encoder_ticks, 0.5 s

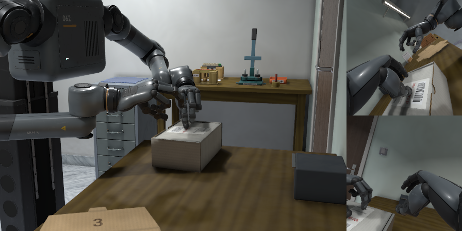R joints -20 43 -29 130 -61 -14 111, 454 -83 977, 59 57 -58, 72 -3 69, 46, tips 17 15 124, 26 78 125, 6 78 125, -13 40 67. L joints 7 67 -46 134 35 -10 13, 445 52 913, 30 -48 -82, -44 70 -57, 27, tips 16 -21 125, 25 -65 125, 6 -65 125, -13 -40 67. Torso joints 656. Base. Camera 870 -1020 1192, -39 89 -22, 92 40 -1
1823,2536,1716,3524,1354,1891,3316,46,17,15,124,26,78,125,6,78,125,-13,40,67,2133,2811,1524,3573,2449,1929,2191,27,16,-21,125,25,-65,125,6,-65,125,-13,-40,67,656,0,0,2048

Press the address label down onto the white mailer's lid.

1825,2536,1716,3522,1355,1891,3316,46,17,15,124,27,78,125,6,79,125,-13,40,67,2111,2793,1513,3558,2430,1941,2175,25,17,-23,124,25,-65,125,6,-65,125,-13,-40,66,656,0,0,2048
